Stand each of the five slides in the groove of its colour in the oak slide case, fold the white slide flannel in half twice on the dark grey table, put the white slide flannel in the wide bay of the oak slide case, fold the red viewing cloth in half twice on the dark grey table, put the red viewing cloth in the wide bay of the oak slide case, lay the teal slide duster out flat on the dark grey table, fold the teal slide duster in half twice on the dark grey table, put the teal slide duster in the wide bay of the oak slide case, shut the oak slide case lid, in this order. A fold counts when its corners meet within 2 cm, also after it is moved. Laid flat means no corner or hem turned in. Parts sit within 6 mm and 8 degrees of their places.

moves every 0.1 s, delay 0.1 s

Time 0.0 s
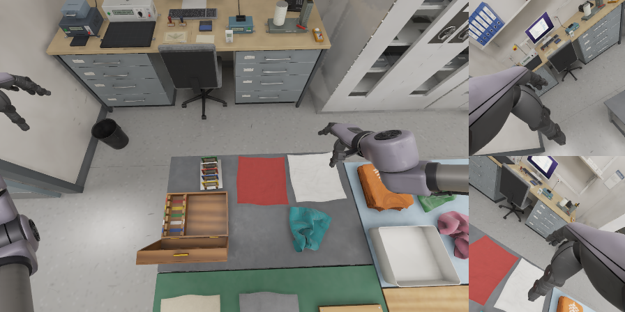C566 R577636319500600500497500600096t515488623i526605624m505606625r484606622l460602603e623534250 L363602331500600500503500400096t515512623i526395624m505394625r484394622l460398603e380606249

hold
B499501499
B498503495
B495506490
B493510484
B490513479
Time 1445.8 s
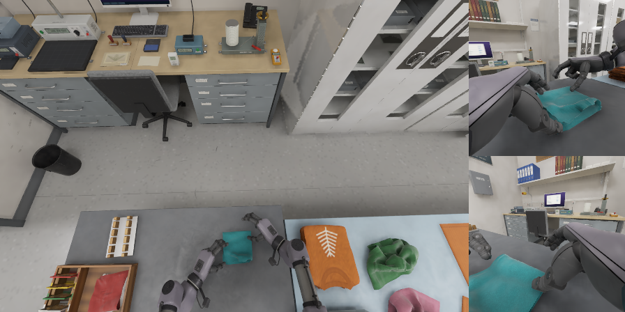C566 R513727258429570508477466591073t515503624i525591625m505591625r489540566l473538559e557649173 L486727231564572527493540409073t516497625i524409626m505409626r489460566l473463560e447638149

R500500503 L501500503
L502500503
R500500502
hold
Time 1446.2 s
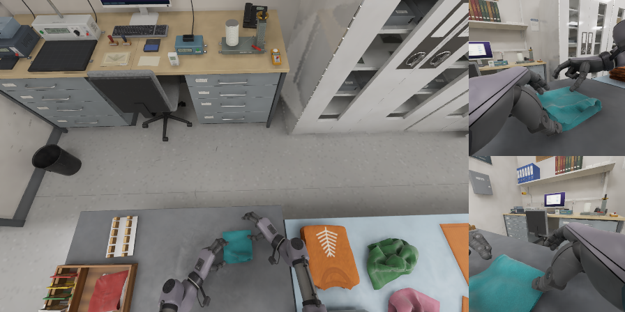C566 R513727259429570508477466591073t515503624i525591625m505591625r489540566l473538559e557649173 L487727232564572527493540409073t515497625i524409626m505409626r489460566l473463560e447639150

R500500501 L500501501
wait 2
Rt500499500
hold
R500499500 L501499501
R500497500t499500500 L501497500t497500499
R500497500 L500496500
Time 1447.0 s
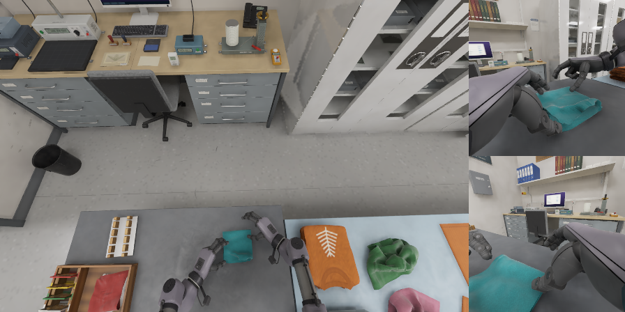C566 R513727259429570508477466591074t515502624i525591625m505591625r489540566l473538559e557649173 L487726233564572527493540409073t515497625i524409626m505409626r489460566l473463560e447639150

R500497500t500501500 L500495499t501500500
R500496498 L502495501
R500495495 L505497503
R499494492 L507498504
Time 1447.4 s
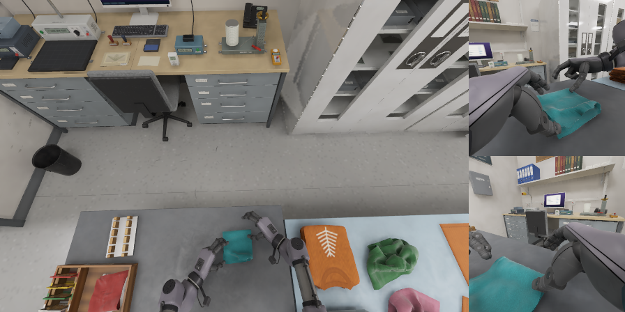C566 R513725259429570508477466591073t515503624i525591625m505591625r489540566l473538559e557649172 L487725233564572527493540409073t514497624i524409626m505409626r489460566l473463560e448638148

R499493492 L507498505t501500500
R499493491 L507498505
R499494491 L507498505
R499494492 L506499503
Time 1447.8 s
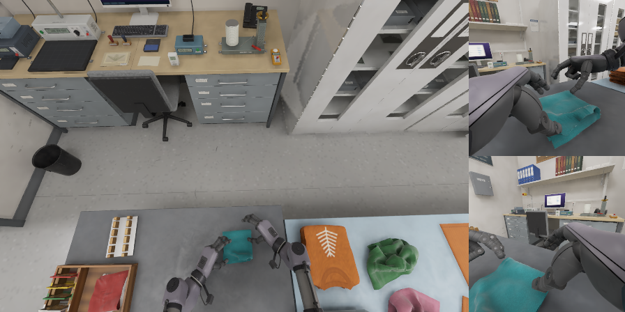C566 R513723255429570508477466591073t515503624i525591625m505591625r489540566l473538559e557647168 L490724235564572527493540409073t515497624i524409626m505409626r489460566l473463560e452638149

R499494491 L504501502
R499494492 L502503501
R498494491 L502504501
R498494492 L502504500
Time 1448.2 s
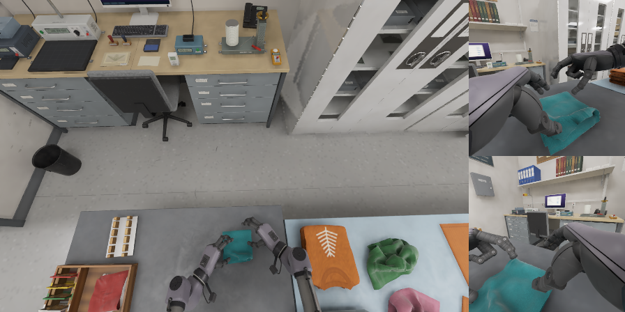C566 R512720251429570508477466591073t515503624i525591625m505591625r489540566l473538559e556645164 L492724236564572527493540409073t515497624i524409626m505409626r489460566l473463560e453638150

R499494491 L502503500
R500493491 L501502500
R499494492 L499501500
R499494492 L497501500
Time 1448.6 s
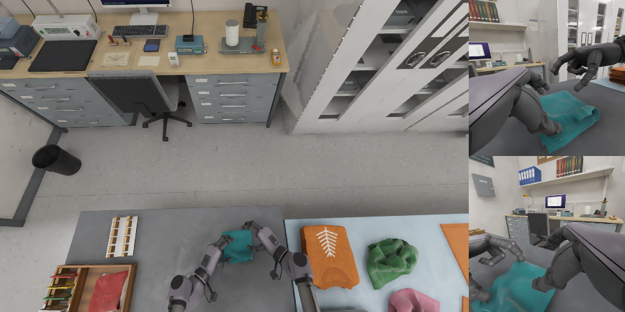C566 R512717248429570508477466591073t515503624i525591625m505591625r489540566l473538559e555643160 L493725236564572527493540409073t515497624i524409626m505409626r489460566l473463560e454639151

R499494492 L497501499
R499495493 L497500499
L497500499
L497500499
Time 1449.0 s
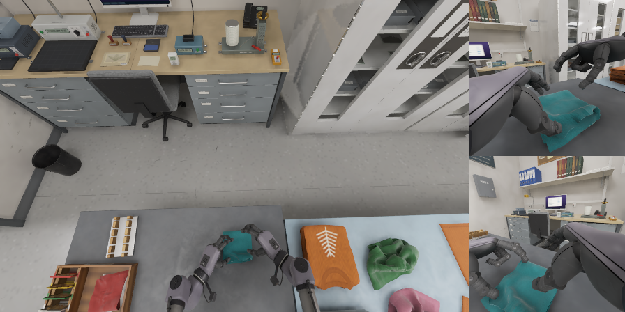C566 R511715244429570508477466591073t515503624i525591625m505591625r489540566l473538559e555640156 L492726235564572527493540409073t515497624i524409626m505409626r489460566l473463560e453639151

L498500499
L498500499
L497500499
L497500499
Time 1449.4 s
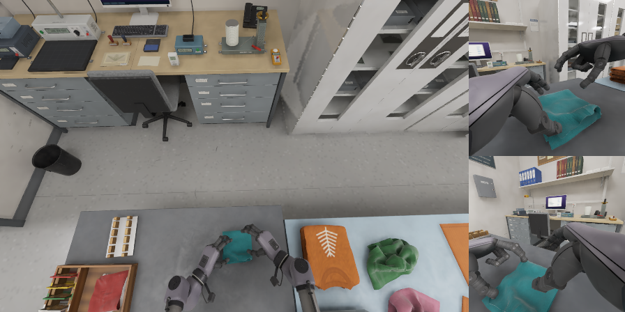C566 R511715244429570508477466591073t515503624i525591625m505591625r489540566l473538559e555640156 L490726235564572527493540409073t515497624i524409626m505409626r489460566l473463560e452639151

L497501499
hold
L499500500
hold
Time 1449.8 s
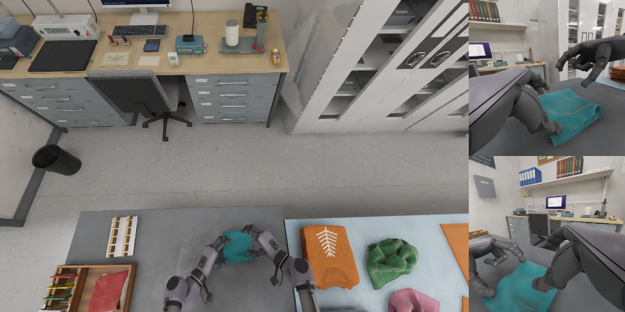C566 R511715244429570508477466591073t515503624i525591625m505591625r489540566l473538559e555640156 L489726235564572527493540409073t515497624i524409626m505409626r489460566l473463560e450639151

hold
L500498500
L500496500
L500495500
L500495500
